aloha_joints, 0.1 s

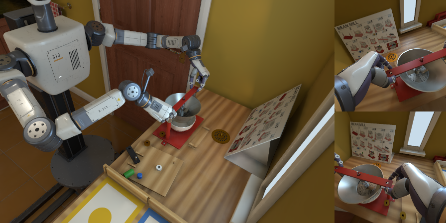R joints 76 17 -70 90 49 -63 85, 629 99 1027, 2 58 -81, 100 -2 1, 11, tips 15 29 124, 15 66 125, 7 44 63, -10 43 56, -22 42 51. L joints 59 58 -39 89 78 -70 28, 632 328 1029, 0 -41 -91, -100 0 -1, 11, tips 15 -28 124, 15 -65 125, 6 -45 63, -10 -43 56, -22 -42 51. Torso joints 667. Base. Camera 960 -500 1686, -36 63 -69, 83 55 8
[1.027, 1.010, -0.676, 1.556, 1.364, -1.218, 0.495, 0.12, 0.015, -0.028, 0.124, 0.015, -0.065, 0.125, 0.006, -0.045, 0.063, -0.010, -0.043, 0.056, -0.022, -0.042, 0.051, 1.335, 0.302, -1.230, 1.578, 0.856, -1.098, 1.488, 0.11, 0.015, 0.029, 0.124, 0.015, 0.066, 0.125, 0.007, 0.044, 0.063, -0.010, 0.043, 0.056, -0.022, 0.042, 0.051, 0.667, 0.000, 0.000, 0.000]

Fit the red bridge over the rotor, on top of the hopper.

[1.012, 1.015, -0.676, 1.561, 1.363, -1.205, 0.492, 0.00, 0.016, -0.039, 0.121, 0.017, -0.054, 0.122, 0.006, -0.045, 0.063, -0.011, -0.042, 0.056, -0.021, -0.041, 0.052, 1.322, 0.306, -1.233, 1.583, 0.844, -1.091, 1.491, 0.00, 0.016, 0.040, 0.121, 0.017, 0.055, 0.122, 0.007, 0.045, 0.063, -0.011, 0.042, 0.056, -0.022, 0.042, 0.051, 0.667, 0.000, 0.000, 0.000]
